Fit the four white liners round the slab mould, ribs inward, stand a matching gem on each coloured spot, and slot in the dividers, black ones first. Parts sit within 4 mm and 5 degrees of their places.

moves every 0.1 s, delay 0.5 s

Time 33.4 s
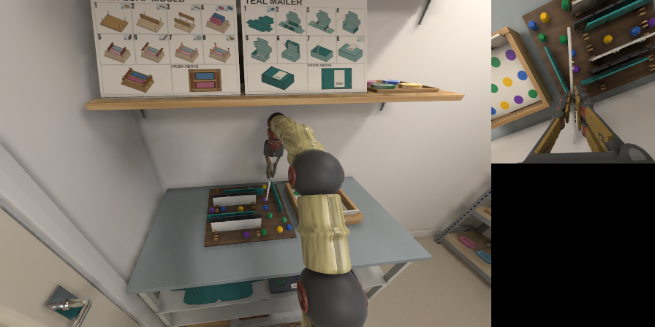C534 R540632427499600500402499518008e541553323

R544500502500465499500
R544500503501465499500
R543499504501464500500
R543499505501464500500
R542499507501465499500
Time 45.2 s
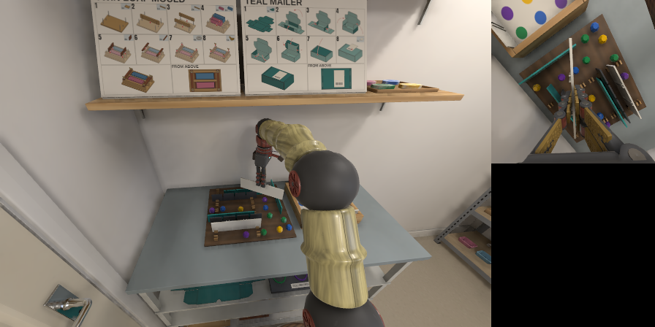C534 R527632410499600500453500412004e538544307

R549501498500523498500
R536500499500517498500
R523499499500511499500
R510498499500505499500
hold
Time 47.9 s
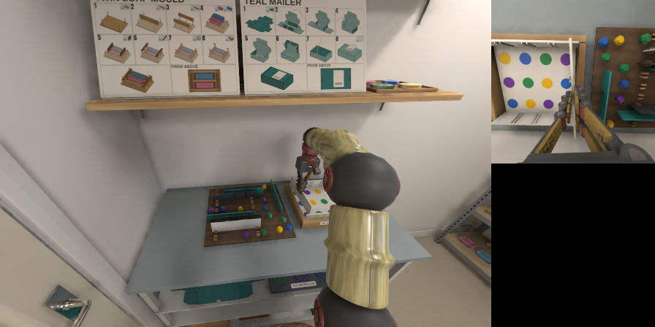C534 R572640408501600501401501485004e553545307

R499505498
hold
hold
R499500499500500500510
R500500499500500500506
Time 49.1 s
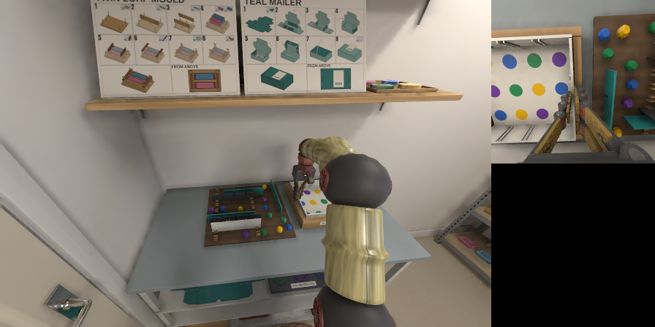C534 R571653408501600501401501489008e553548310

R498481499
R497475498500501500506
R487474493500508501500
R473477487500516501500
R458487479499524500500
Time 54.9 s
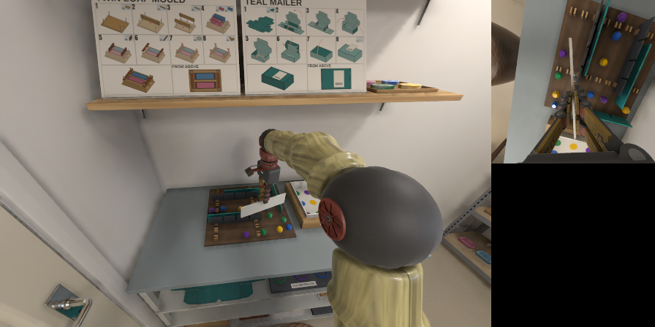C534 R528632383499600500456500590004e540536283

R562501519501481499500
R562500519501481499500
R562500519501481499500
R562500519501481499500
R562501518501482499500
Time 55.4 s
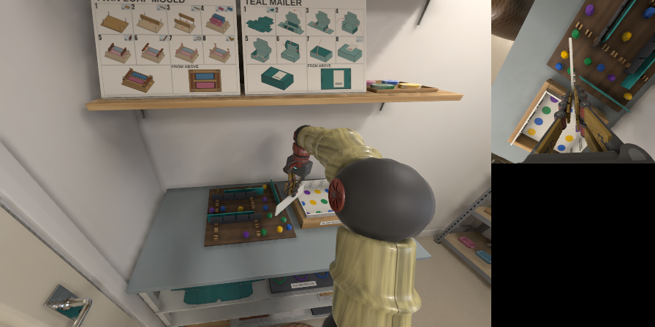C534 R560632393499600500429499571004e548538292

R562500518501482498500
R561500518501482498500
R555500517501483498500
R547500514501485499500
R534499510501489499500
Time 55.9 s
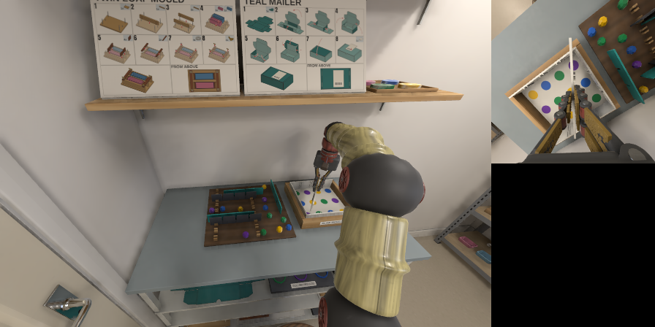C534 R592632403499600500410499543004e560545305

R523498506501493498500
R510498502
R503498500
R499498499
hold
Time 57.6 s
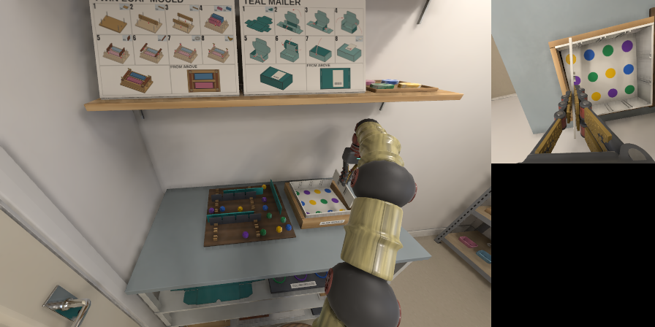C534 R627633414501600501400501507004e577559321

R512503500500488500500
R511505500500488500500
R507515500
R504526499
R501526498
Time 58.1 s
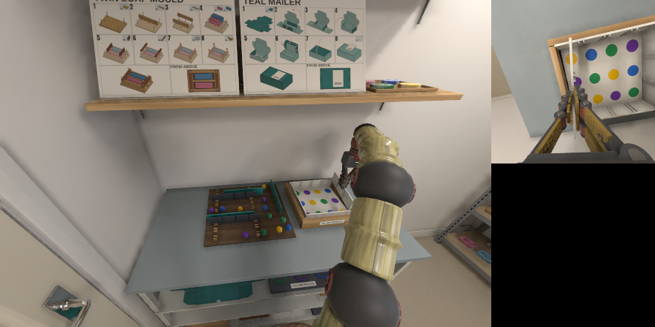C534 R628639414501600500400501505004e578560321

R501517499
R501508499501500499500
R501505498
R501501498
hold
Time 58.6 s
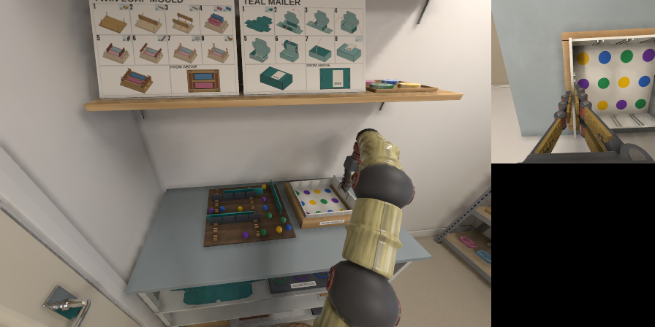C534 R633644414501600500400501490004e581563324

hold
R500498499
hold
hold
hold
R499498499500500500500
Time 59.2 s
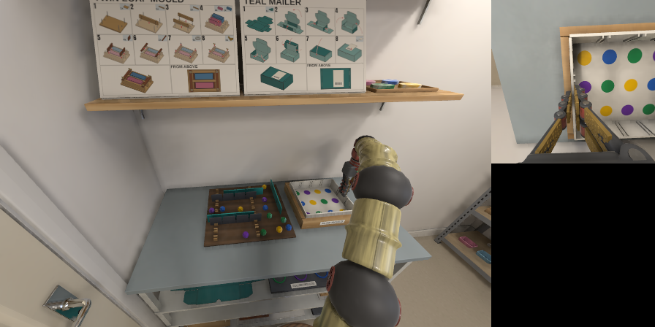C534 R633652414501600500401501490004e581564324

hold
hold
hold
R499498498500500500510
R499498498500500500506
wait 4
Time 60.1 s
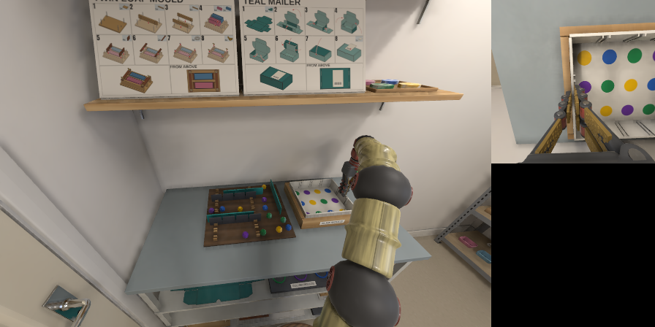C534 R633652414501600500401501490004e581564324

R500497499
R501494499
R502490498501500499500
R501482498
R496476498500500500525
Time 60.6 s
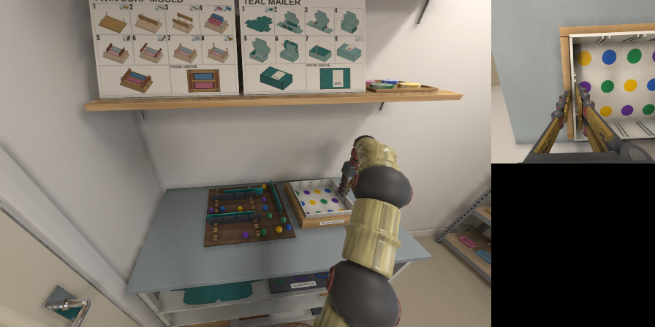C534 R633652414501600500401500490012e581564324

R481474499
R464479500500500501500
R447489501500500501500
R439499501
R435505501
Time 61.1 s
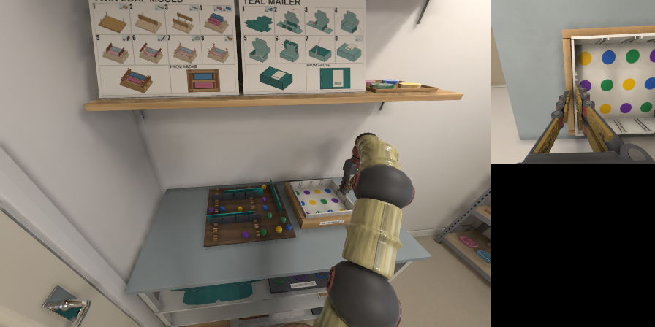C534 R633647414501600501401501490012e581563323

R435504501
R434504500
R434504500
R434504501
R435505501
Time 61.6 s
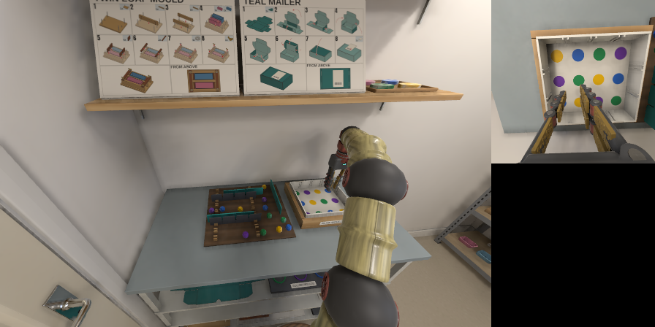C534 R611642415500600500401500490035e571557320

R435505501
R435504501
R434504500
R436505500499500501500
R442504500
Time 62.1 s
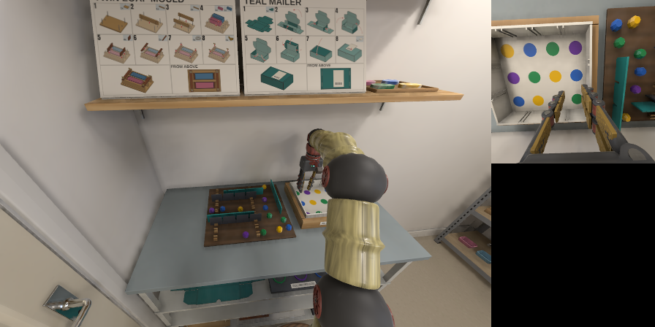C534 R580645416501600500401501490037e557551316

R450503501
R464502500
R477501500
R490499499
hold
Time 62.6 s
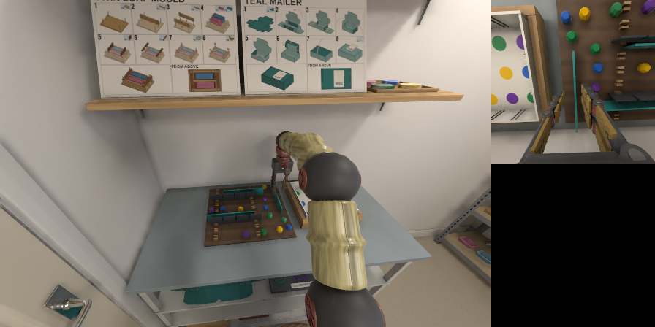C534 R544649417501600500401500490037e545551316

R501498499
hold
hold
hold
R501498499
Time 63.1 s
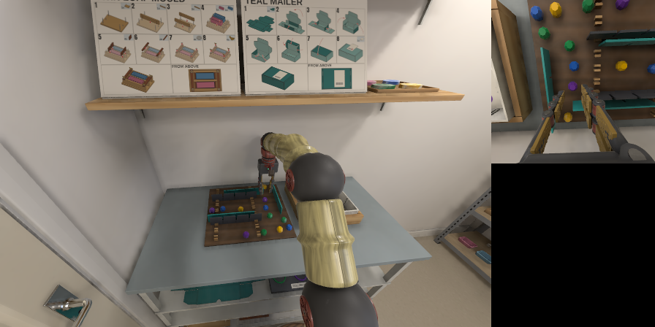C534 R530650418500600500401500490037e538551317

hold
R501498499
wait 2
R501500499
R501509499
R501519498
R500526497
R500526498
R500523498
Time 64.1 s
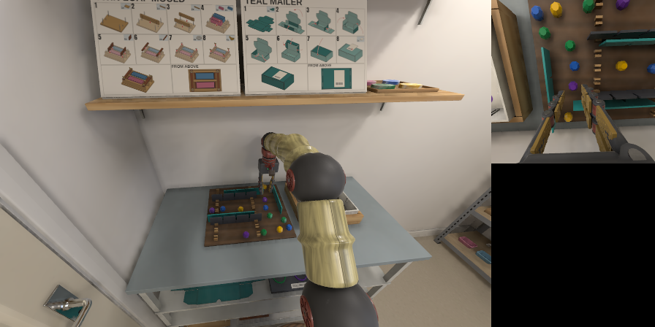C534 R531650418500600500401500490037e538551317

R500517499501500499483
R500509500
R500503499500500500500
R500500499
hold
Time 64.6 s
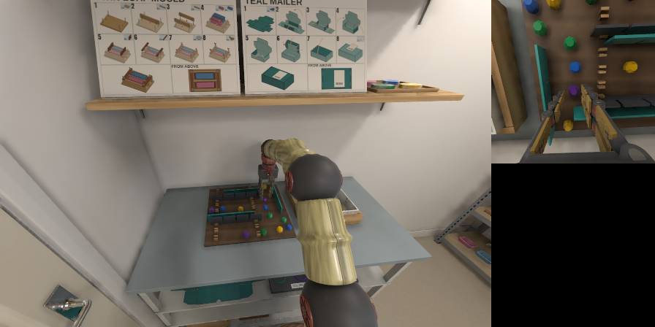C534 R531660418500600500401500490037e538554320

hold
hold
hold
hold
R500488499500500500492
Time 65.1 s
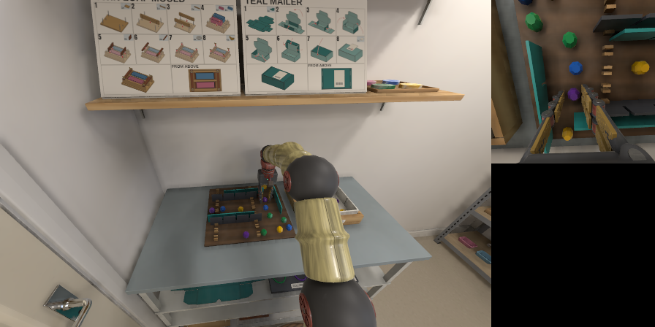C534 R531665418500600500401500490036e538555321

R500477499
R500463499
R502456499
R512455501
R526463504500500500500
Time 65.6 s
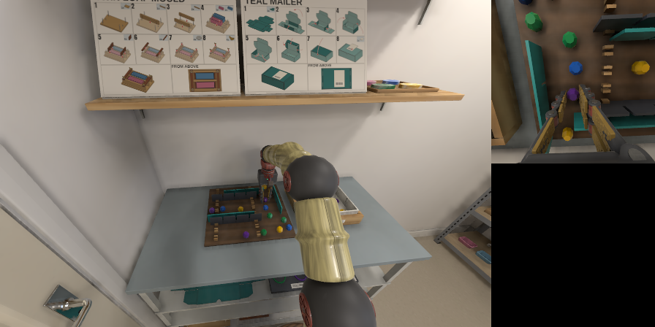C534 R531665418500600500401500490026e538555321

R545479508
R560494511
R567502512
R568504513
R567503512
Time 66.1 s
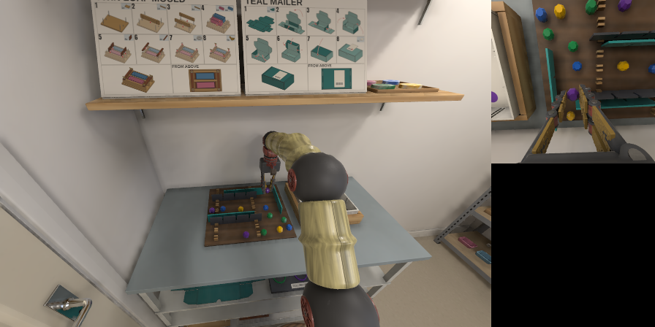C534 R534646418500600500401500490026e539551317

R565503511
R560502510
R551502509501500499500
R537501506
R524499504
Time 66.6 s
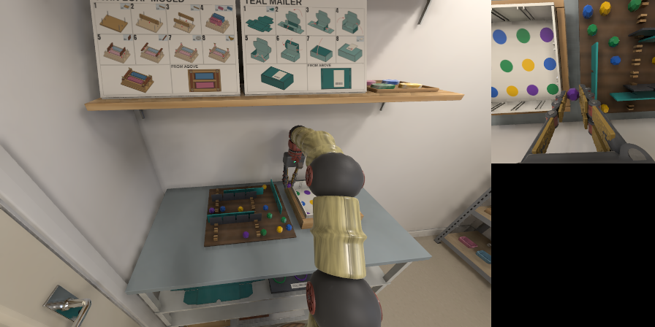C534 R565645424499600499401499490026e550554321

R511498501
hold
hold
hold
hold
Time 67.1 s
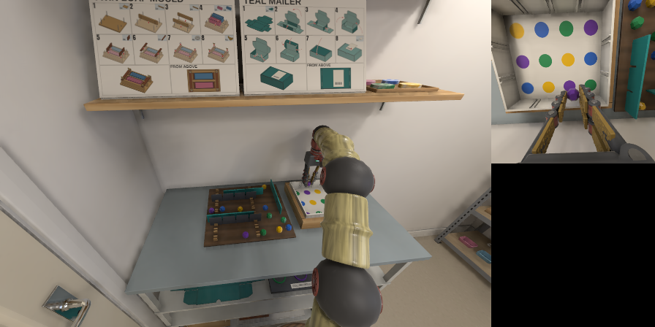C534 R591647429499600500401499490026e562561328

hold
hold
R498498499
hold
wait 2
R499511498
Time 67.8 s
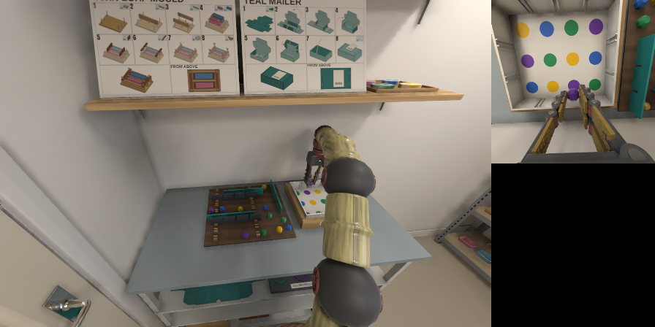C534 R593647429500600500401500490026e564562329

R499525498
R499533499
R499529500
R499520498
R499510498
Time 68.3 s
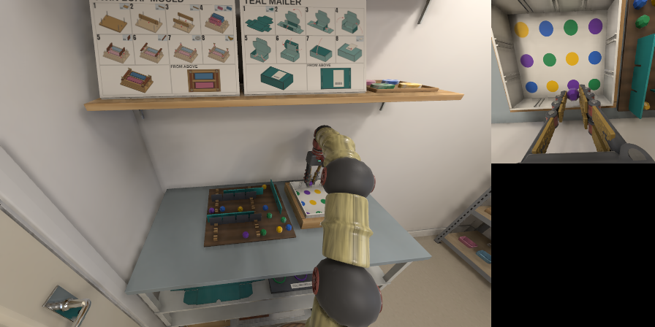C534 R592647429500600500401500490026e564562329

hold
hold
hold
R500499499500500500510
R500499499500500500505
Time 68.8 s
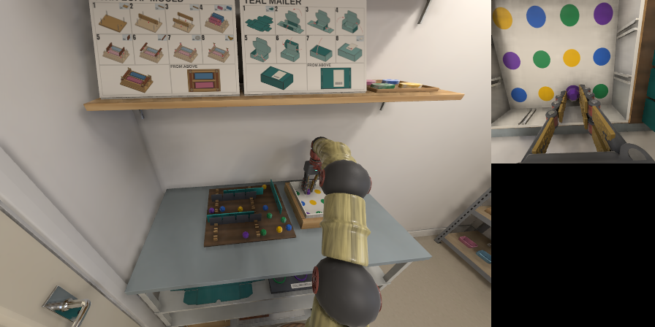C534 R592661429500600500401500490026e564565331

hold
hold
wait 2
R499496498
R499490498
R499481499
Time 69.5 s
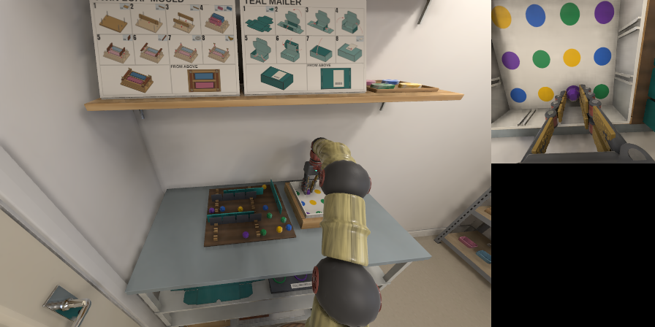C534 R592662429500600500401500490031e564565332

R499464499
R498452497500500500506
R490456488
R479472477
R469488466
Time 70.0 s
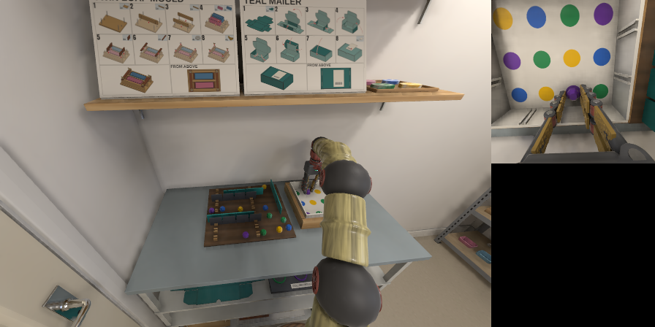C534 R592660429500600500401500490031e564565331

R463497460
R459504456
R459504456
R460504456
R460504456
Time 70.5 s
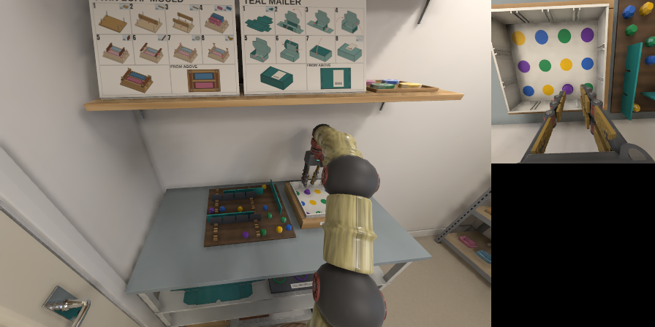C534 R586643423500600500401500490034e561558324

R460505455
R461506457
R468514465
R477523476
R489525488
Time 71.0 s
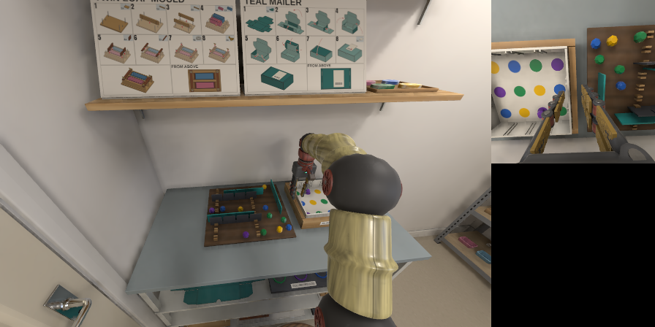C534 R566645402501600501401501490037e551545305

R496519496
R500509499
hold
hold
hold
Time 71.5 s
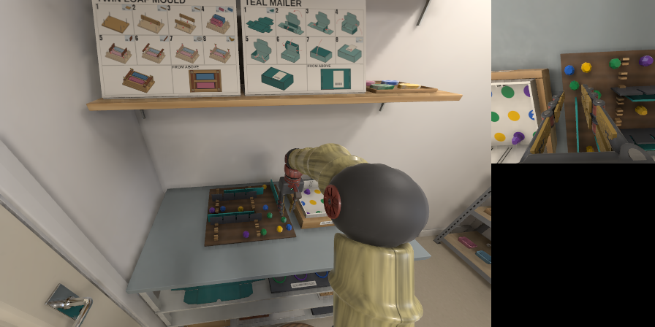C533 R550653385500600500401501489037e545540291

hold
hold
R501499499
hold
R501498499
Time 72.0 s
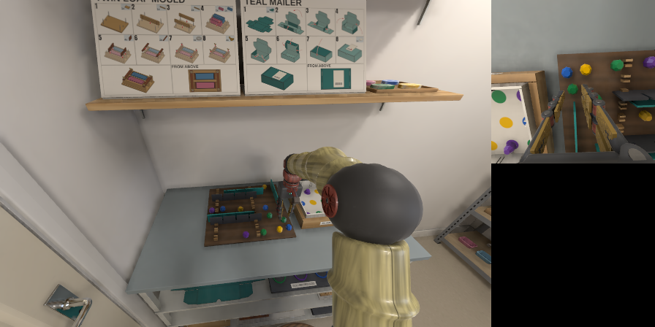C534 R550657385500600500401500490037e545540291

hold
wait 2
R500507498
R500516498
R500520498
R500516499500500500483
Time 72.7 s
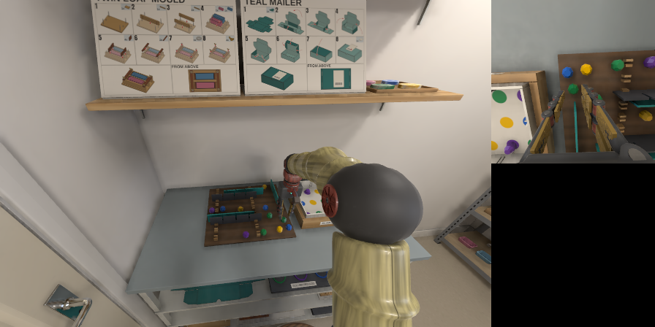C534 R550657385500600500401500490037e545541291

R500509498
R500503498
hold
hold
hold
hold
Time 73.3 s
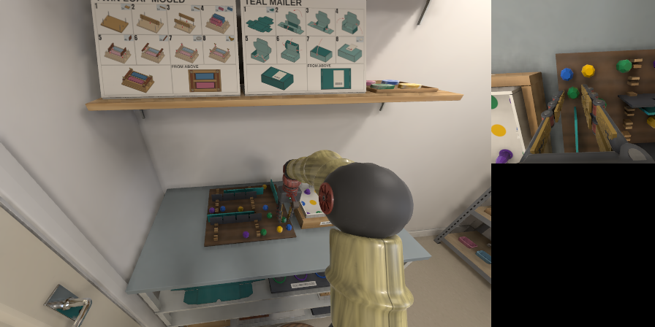C534 R550664384500600500401500490037e545542294

R500499500500500500492
hold
hold
hold
R500489499
R500477499
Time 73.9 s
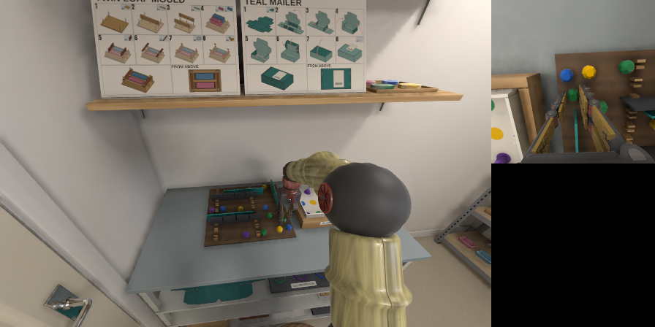C534 R550666384500600500401500489026e545542295

R500463499
R502456498
R512456500
R524463503
R542480507
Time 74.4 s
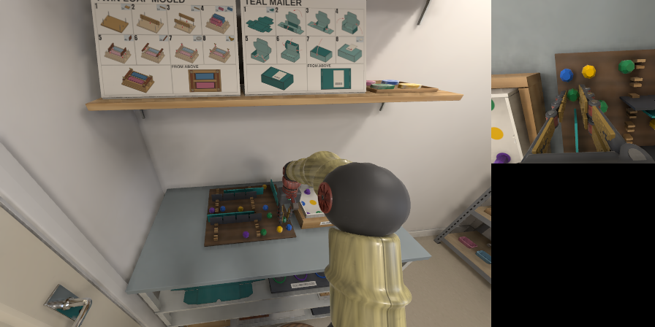C534 R550665384500600500401500489026e545542294

R557495509
R565504510
R565505509501500499500
R558504508
R549503506
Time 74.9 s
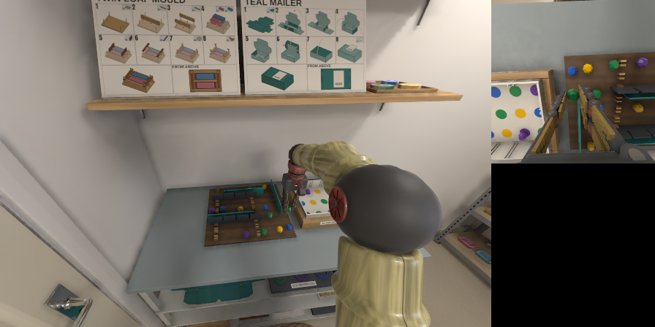C533 R555645385500600500401500490026e546538288

R536502505
R524501503
R511499501
R503498499
hold
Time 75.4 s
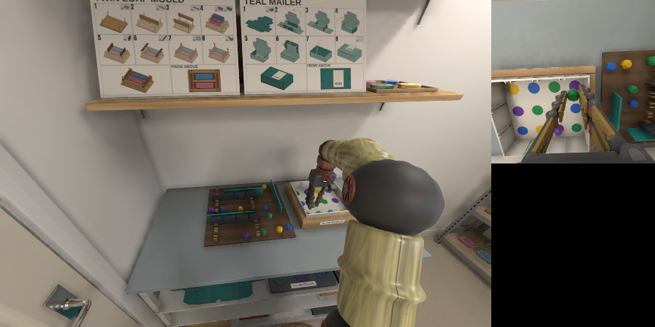C534 R585646390499600500401499490026e555542295

hold
hold
hold
hold
hold
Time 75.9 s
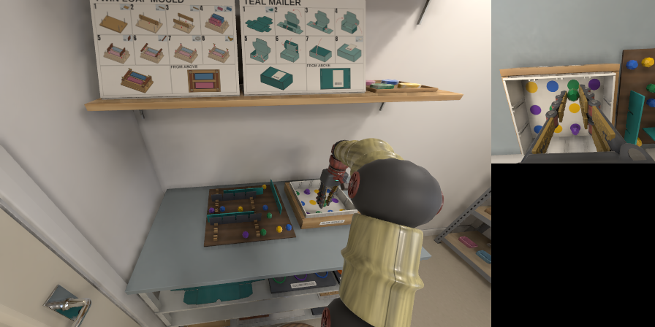C534 R596646391500600500401500490026e560544299

hold
R499512498
R499526498
R499534498
R499529500
R499520499
R499511498
hold
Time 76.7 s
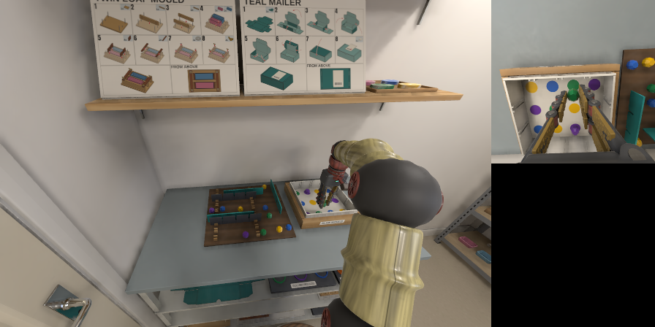C534 R596648391500600500401500490026e560544300

hold
R500499499
hold
R500499499500500500510
R499499499500500500505
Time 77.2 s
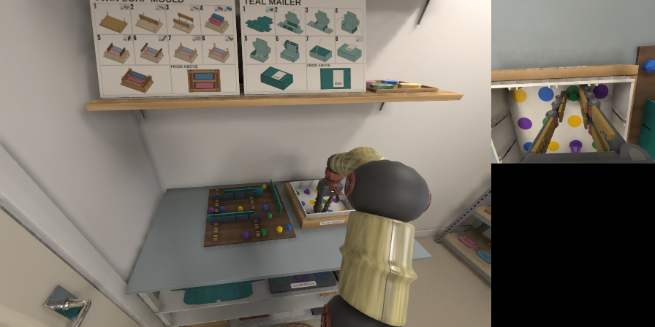C534 R596662391500600500401500490026e561547303

hold
hold
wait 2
R500497499
R500490498
R500480499
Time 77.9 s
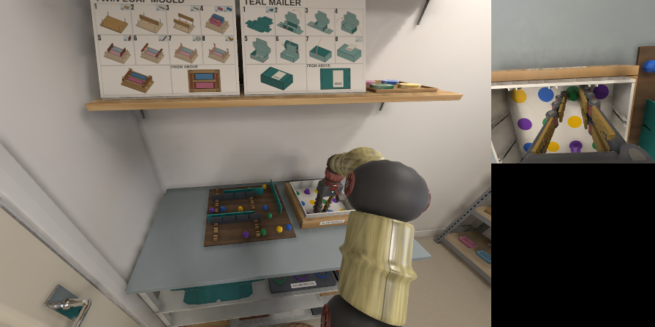C534 R596662391500600500401500490026e561547304

R499464499
R496453499500500500506
R484457501
R468471505
R452489508
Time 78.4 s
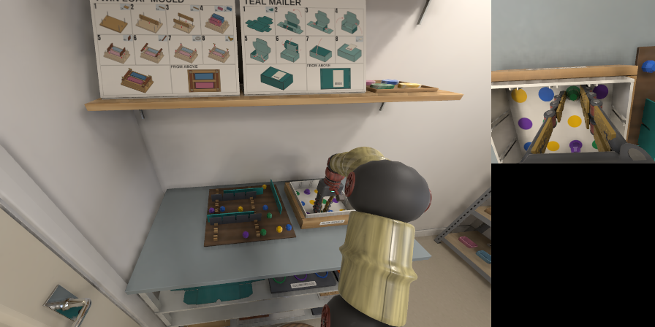C534 R596660391500600500401500490031e561547303

R442499510
R437504509
R437504509
R437504509
R437504510
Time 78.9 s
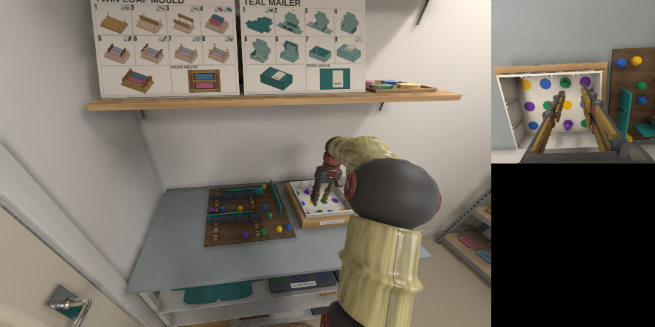C534 R587643393500600500401500490037e557542298

R436505510
R439507509
R450515507
R464523505
R481525503
